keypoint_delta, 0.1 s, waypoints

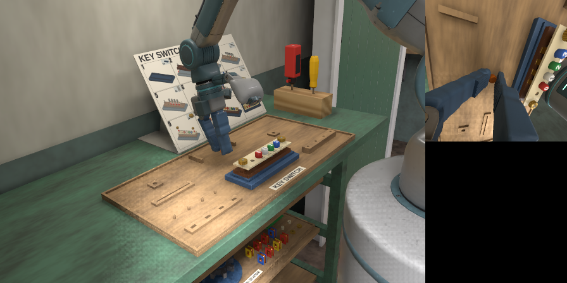R 8 397 859, 20 96 -22, 64 -29 -71, 13. Camera 442, -2 40 92, 100 6 0

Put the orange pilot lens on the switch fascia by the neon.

R536465446505498494493504507
